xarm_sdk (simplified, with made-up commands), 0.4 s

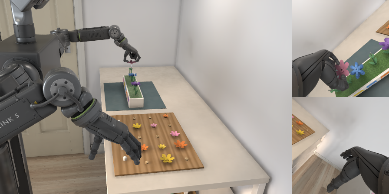R 360 -439 286, 0 0 -100, 100 0 0, 81, tips 13 -10 103, 18 89 104, 3 90 105, -11 90 102, -24 88 86. L 436 549 191, 0 -1 -100, -100 -9 0, 21, tips 13 -16 91, 14 -61 92, 5 -37 56, -8 -35 49, -18 -34 45. Base. Camera 376 -924 661, 9 90 -42, 100 -8 4
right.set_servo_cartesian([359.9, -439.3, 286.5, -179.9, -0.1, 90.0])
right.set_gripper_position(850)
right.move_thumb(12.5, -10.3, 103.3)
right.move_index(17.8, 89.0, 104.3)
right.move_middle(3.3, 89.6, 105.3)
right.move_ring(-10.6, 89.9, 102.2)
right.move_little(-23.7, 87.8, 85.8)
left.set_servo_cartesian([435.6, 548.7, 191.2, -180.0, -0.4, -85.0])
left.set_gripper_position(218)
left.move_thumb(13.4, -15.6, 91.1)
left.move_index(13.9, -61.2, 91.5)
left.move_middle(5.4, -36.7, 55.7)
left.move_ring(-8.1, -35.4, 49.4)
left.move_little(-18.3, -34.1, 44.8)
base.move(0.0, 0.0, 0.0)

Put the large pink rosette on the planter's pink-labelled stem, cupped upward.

right.set_servo_cartesian([360.0, -439.1, 286.5, -179.9, 0.0, 90.0])
left.set_servo_cartesian([431.5, 650.1, 181.4, -180.1, 0.2, -85.0])
left.set_gripper_position(60)
left.move_thumb(13.4, -18.5, 90.2)
left.move_index(14.6, -56.7, 90.5)
left.move_middle(5.4, -36.7, 55.6)
left.move_ring(-8.1, -35.5, 49.3)
left.move_little(-18.1, -33.6, 45.2)
